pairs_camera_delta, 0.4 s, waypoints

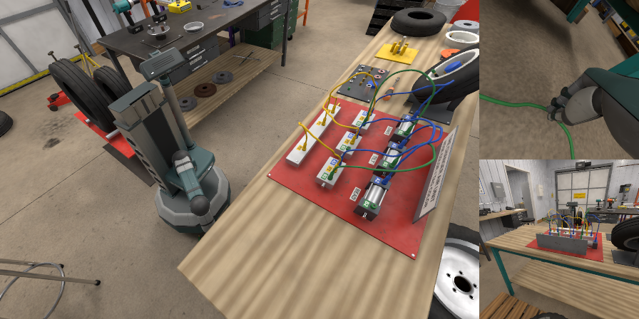R -56 701 1398, 8 62 78, 43 68 -59, 0, tips 15 39 125, 23 46 124, 6 50 127. Base. Camera 1570, -8 -62 -78

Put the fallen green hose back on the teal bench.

position x=-24 y=-67 z=-28 rotation rx=+4.5 ry=+22.0 rz=+5.6 thumb thumb_x=+1 thumb_y=+15 thumb_z=-5 index index_x=-1 index_y=-3 index_z=-2 middle middle_x=-1 middle_y=-9 middle_z=-4 | base forward=+0 left=+0 turn_left=+0.0
